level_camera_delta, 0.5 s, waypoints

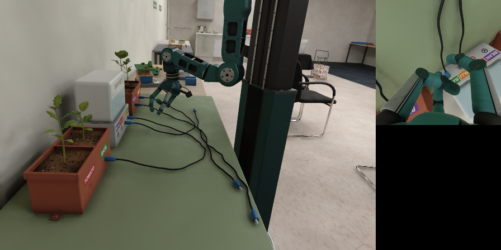R -108 368 1065, -39 84 -37, -66 -54 -53, 39, tips 0 29 106, 23 13 152, -24 14 153. Base. Camera 434, 2 37 93, 100 -5 0

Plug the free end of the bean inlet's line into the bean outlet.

R576500352495436496500t500500500i501500501m500500501 B500500500
